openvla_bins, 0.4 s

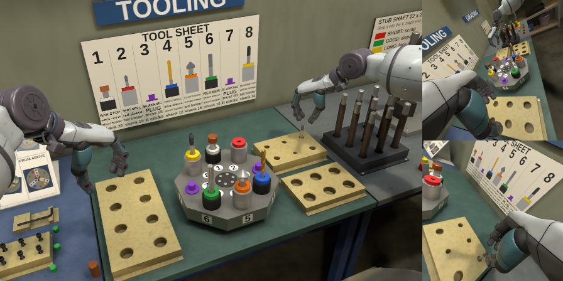R 325 -82 1220, 0 80 60, -78 -37 50, 18, tips 21 39 153, 33 77 154, 9 77 155. L -243 83 802, 3 82 58, -59 48 -65, 56, tips 21 -20 153, 34 -96 155, 9 -96 155. Base. Camera 766, -4 -82 -57

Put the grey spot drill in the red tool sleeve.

127 154 145 128 128 128 20 128 132 128 128 125 128 128 123 127 128 128 128 128 128 128 120 128 128 128 128 128 128 128 128 128 128 128 128
